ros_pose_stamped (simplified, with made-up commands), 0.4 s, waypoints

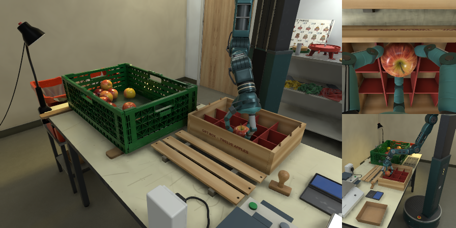R 287 414 94, 0 0 -100, -8 -100 0, 63, tips 0 -39 152, 34 20 152, -35 20 152. Base. Camera 755 1016 532, -26 -85 -45, -96 30 0
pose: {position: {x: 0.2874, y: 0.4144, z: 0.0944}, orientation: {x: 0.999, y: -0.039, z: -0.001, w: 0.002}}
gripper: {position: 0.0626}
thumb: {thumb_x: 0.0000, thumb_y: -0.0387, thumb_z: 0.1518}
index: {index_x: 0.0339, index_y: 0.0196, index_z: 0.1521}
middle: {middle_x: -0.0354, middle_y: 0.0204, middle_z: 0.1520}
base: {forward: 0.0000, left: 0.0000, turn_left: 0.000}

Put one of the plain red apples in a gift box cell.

pose: {position: {x: 0.2865, y: 0.4145, z: 0.0773}, orientation: {x: 0.999, y: -0.042, z: 0.000, w: 0.001}}
gripper: {position: 0.0499}
thumb: {thumb_x: 0.0000, thumb_y: -0.0397, thumb_z: 0.1519}
index: {index_x: 0.0350, index_y: 0.0196, index_z: 0.1522}
middle: {middle_x: -0.0365, middle_y: 0.0205, middle_z: 0.1520}
base: {forward: 0.0003, left: 0.0000, turn_left: 0.000}
